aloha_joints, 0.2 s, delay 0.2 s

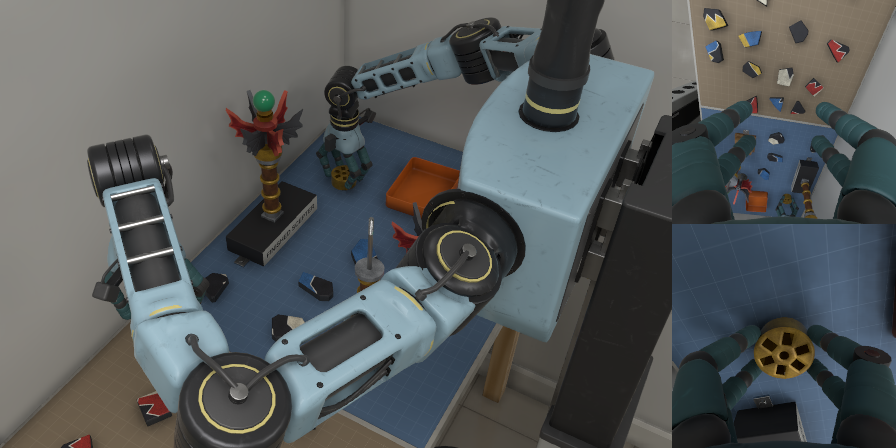R joints 61 41 -91 49 -94 60 23, 534 -377 29, 0 0 -100, -97 23 0, 41, tips 19 -28 131, 19 29 131, -19 29 131, -19 -29 131. L joints 111 78 -98 117 -80 99 48, 403 329 371, 0 0 -100, 99 15 0, 56, tips 18 36 131, 19 -36 131, -19 -36 131, -19 36 131. Torso joints 786. Base. Camera -102 767 1107, 36 -63 -68, -87 -50 0
[1.945, 1.360, -1.718, 2.042, -1.402, 1.727, 0.841, 0.50, 0.018, 0.036, 0.131, 0.019, -0.036, 0.131, -0.019, -0.036, 0.131, -0.019, 0.036, 0.131, 1.064, 0.710, -1.589, 0.856, -1.643, 1.055, 0.406, 0.36, 0.019, -0.028, 0.131, 0.019, 0.029, 0.131, -0.019, 0.029, 0.131, -0.019, -0.029, 0.131, 0.786, 0.000, 0.000, 0.000]

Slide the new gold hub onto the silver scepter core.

[1.945, 1.361, -1.717, 2.044, -1.401, 1.727, 0.842, 0.50, 0.018, 0.037, 0.131, 0.019, -0.037, 0.131, -0.019, -0.035, 0.131, -0.019, 0.035, 0.131, 1.136, 0.823, -1.592, 1.055, -1.670, 1.128, 0.494, 0.21, 0.019, -0.023, 0.130, 0.019, 0.021, 0.130, -0.019, 0.022, 0.130, -0.019, -0.022, 0.130, 0.786, 0.000, 0.000, 0.000]
